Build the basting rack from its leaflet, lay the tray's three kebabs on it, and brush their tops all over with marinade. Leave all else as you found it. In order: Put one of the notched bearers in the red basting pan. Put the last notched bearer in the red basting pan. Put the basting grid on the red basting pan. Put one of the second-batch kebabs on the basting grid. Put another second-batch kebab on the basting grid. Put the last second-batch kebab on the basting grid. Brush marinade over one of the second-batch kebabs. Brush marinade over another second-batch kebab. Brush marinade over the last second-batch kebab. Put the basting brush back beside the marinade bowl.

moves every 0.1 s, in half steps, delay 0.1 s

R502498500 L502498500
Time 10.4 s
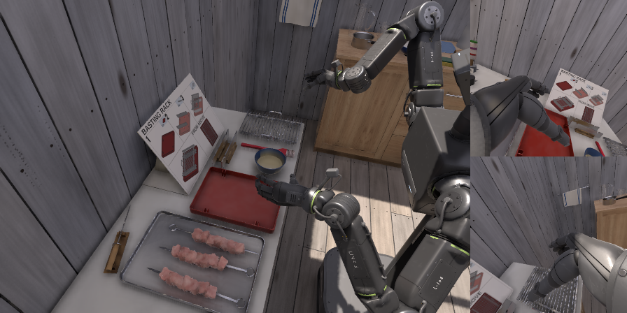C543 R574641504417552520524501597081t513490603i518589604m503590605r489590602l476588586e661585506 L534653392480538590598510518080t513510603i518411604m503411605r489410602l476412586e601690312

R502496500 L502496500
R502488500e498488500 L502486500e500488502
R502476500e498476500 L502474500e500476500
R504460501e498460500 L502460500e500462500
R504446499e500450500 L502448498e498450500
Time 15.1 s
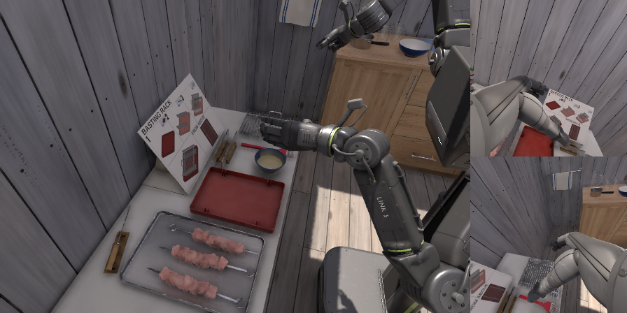C543 R580612503428570498533537587081t513489603i520589604m505590605r492533556l482533550e665543513 L534606392480538590598510518080t513510603i518411604m503411605r489410602l476412586e601643312

R529586438381514487500e532558555
R515564425371520497500e534568559
R493536422363528510500e536578562
R471506435359540524500e536588560
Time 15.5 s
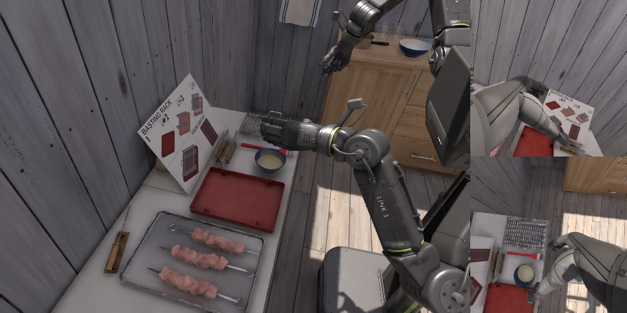C543 R583624491429557460542581541081t513489603i520589604m505590605r492533556l482533550e670553522 L534606392480538590598510518080t513510603i518411604m503411605r489410602l476412586e601643312

R448484466358556534500e536596558
R430472510363574539500e534606556
R422478561373592538500e533616551
R427506613385610528500e530620545
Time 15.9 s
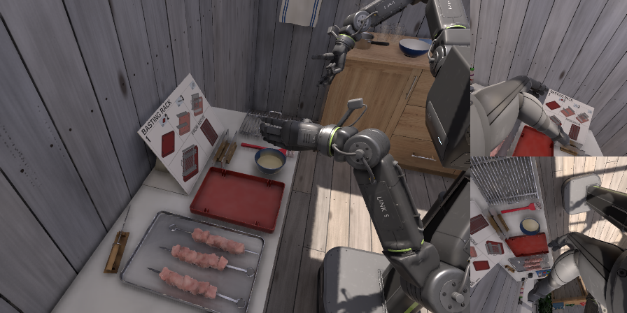C543 R573620489407509464524588460081t513489603i520589604m505590605r492533556l482533550e675568531 L534606392480538590598510518080t513510603i518411604m503411605r489410602l476412586e601643312

R444552650397622511500e527626538
R472608668409628489500e524628532
R507662661416628466500e517628523
R534698630417622447500e510638514
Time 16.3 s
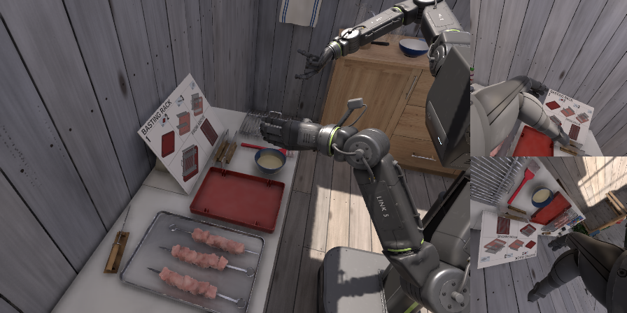C543 R565632516404505529478553418081t513489603i520589604m505590605r492533556l482533550e679588536 L534606392480538590598510518080t513510603i518411604m503411605r489410602l476412586e601643312

R540692585406614440500e503650505
R527646536388606447500e497664492
R510590499375598460500e493668479
R503546476371588469500e491666464
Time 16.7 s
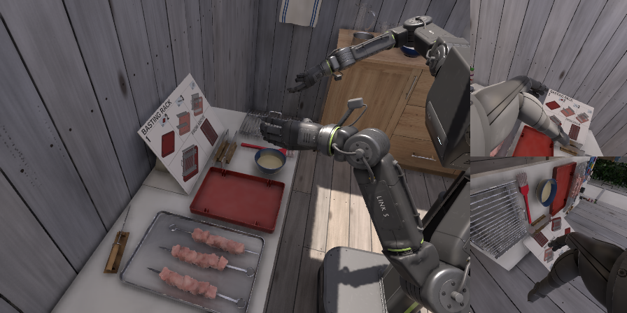C543 R570659528442556559438517423081t513489603i520589604m505590605r492533556l482533550e679612536 L534606392480538590598510518080t513510603i518411604m503411605r489410602l476412586e601643312

R507522465372576473500e490654454
R514510460380562477500e489638448
R518504456388550478500e490620446
R522498457402538482500e490602446
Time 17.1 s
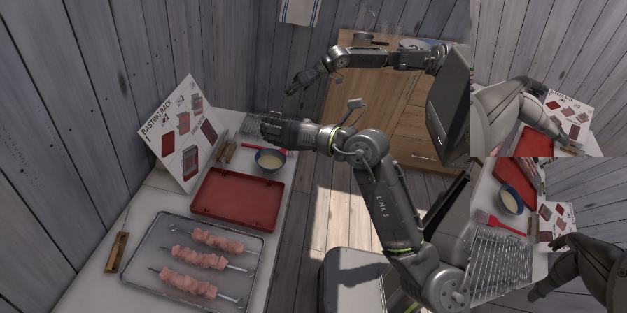C543 R572663521470592523413484453081t513489603i520589604m505590605r492533556l482533550e678635529 L534606392480538590598510518080t513510603i518411604m503411605r489410602l476412586e601643312

R522494461413528483500e491582450
R523492465429520486500e492566454
R520492473445512490500e493548465
R515494480463508493500e496534475
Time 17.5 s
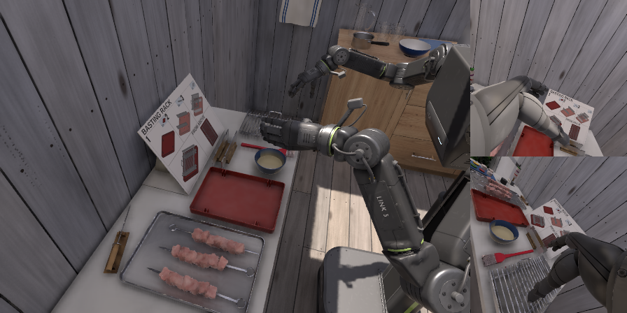C543 R576662514478597485407475474081t513489603i520589604m505590605r492533556l482533550e677647521 L534606392480538590598510518080t513510603i518411604m503411605r489410602l476412586e601643312

hold
hold
hold
hold
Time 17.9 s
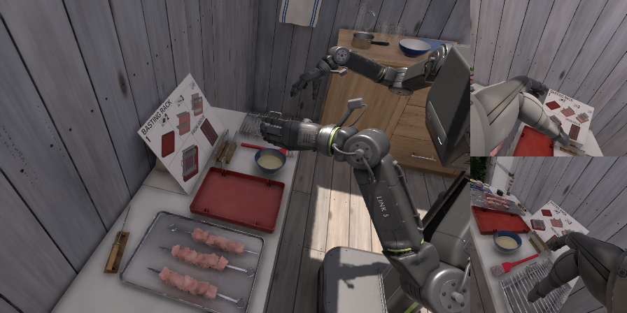C543 R577662513480595477406475478081t513489603i520589604m505590605r492533556l482533550e677649520 L534606392480538590598510518080t513510603i518411604m503411605r489410602l476412586e601643312

hold
hold
R504498499
R505498497
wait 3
B501500500
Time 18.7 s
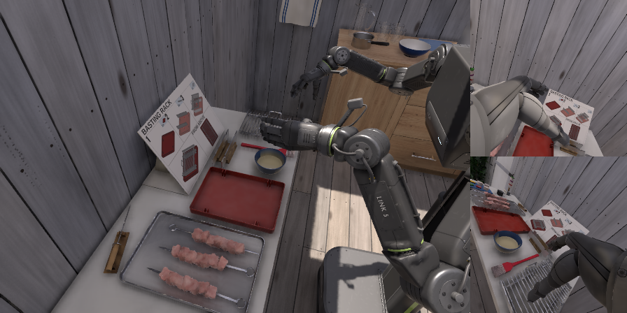C543 R577662513480595477406475478081t513489603i520589604m505590605r492533556l482533550e677649520 L534606392480538590598510518080t513510603i518411604m503411605r489410602l476412586e601643312

B507499498
B517498496
B528497493
B538496491
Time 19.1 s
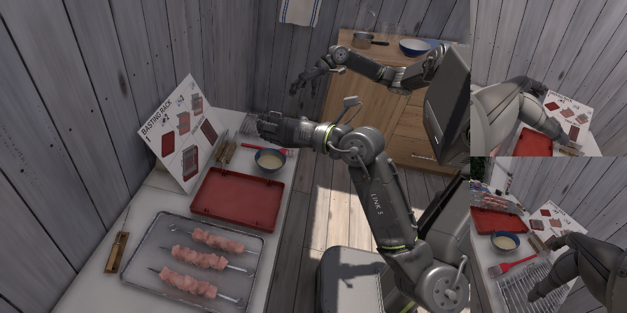C543 R573661516479595478406474479081t513489603i520589604m505590605r492533556l482533550e672649522 L529605396480537591598511517080t513510603i518411604m503411605r489410602l476412586e593643315

B546495489
B550494488
B551494487
B550494488
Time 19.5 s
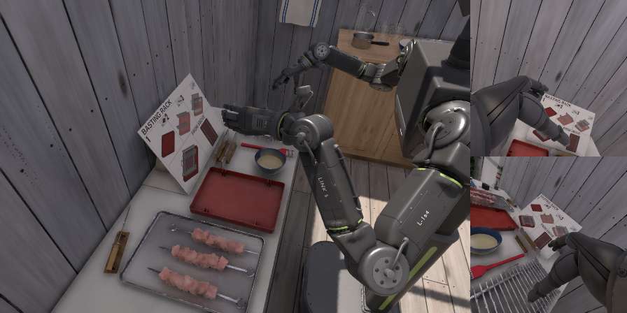C543 R555662527479595478405475483081t513489603i520589604m505590605r492533556l482533550e656649529 L506606409484538591599510513080t513510603i518411604m503411605r489410602l476412586e570643326

B546495489
B540496490
B532496492
B521497495
